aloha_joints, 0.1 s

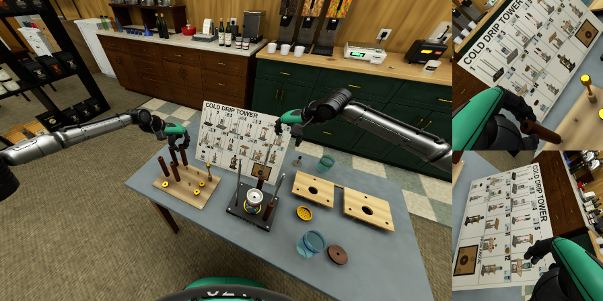R joints 62 56 -63 101 57 -59 6, 559 -229 993, 12 -21 -97, 83 56 -1, 70, tips 15 4 125, 24 89 126, 6 89 125, -10 40 66, -22 39 60. L joints 75 44 -89 72 98 -41 -27, 596 192 904, 1 0 -100, -69 73 0, 15, tips 15 -31 124, 24 -61 125, 6 -60 125, -10 -40 62, -21 -39 56. Torso joints 331. Base. Head 0 43. Camera 103 0 1390, 70 0 -72, 0 -100 0
[1.316, 0.774, -1.561, 1.259, 1.707, -0.707, -0.469, 0.16, 0.015, -0.031, 0.124, 0.024, -0.061, 0.125, 0.006, -0.060, 0.125, -0.010, -0.040, 0.062, -0.021, -0.039, 0.056, 1.088, 0.984, -1.102, 1.768, 0.993, -1.035, 0.100, 0.73, 0.015, 0.004, 0.125, 0.024, 0.089, 0.126, 0.006, 0.089, 0.125, -0.010, 0.040, 0.066, -0.022, 0.039, 0.060, 0.331, 0.000, 0.000, 0.000, 0.002, 0.752]

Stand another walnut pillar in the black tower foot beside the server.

[1.432, 0.831, -1.618, 1.417, 1.645, -0.737, -0.286, 0.00, 0.016, -0.035, 0.123, 0.023, -0.057, 0.124, 0.006, -0.058, 0.125, -0.010, -0.040, 0.060, -0.021, -0.039, 0.055, 1.089, 0.985, -1.101, 1.769, 0.993, -1.036, 0.100, 0.73, 0.015, 0.004, 0.125, 0.024, 0.090, 0.126, 0.006, 0.090, 0.126, -0.010, 0.040, 0.066, -0.021, 0.039, 0.059, 0.331, 0.000, 0.000, 0.001, -0.001, 0.750]
